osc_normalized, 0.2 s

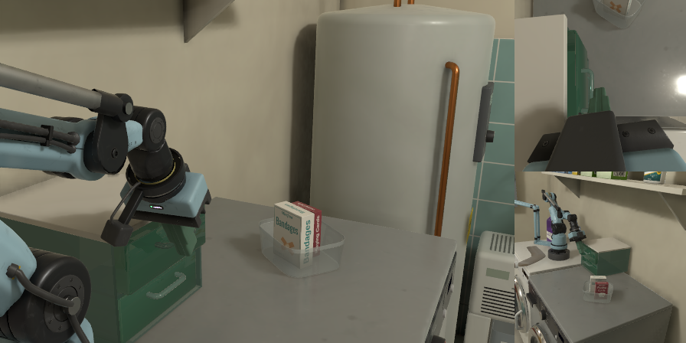R 182 221 139, 31 41 -86, 80 -60 0, 0. Camera 49 -464 451, 31 90 -29, 95 -32 1

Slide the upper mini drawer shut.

[-0.046, 0.044, 0.000, 0.000, 0.000, 0.000, 0.95]
